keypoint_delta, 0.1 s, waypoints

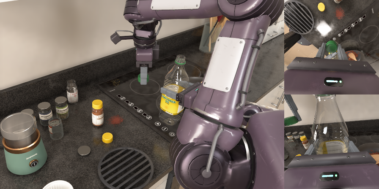R 149 511 792, -71 14 69, 70 0 72, 79. L 40 443 735, 6 100 7, 0 -7 100, 35. Camera 1600, 4 57 82, 100 -8 0

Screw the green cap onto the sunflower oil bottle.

R468499484507500507494501493 L509431493498502468513496541
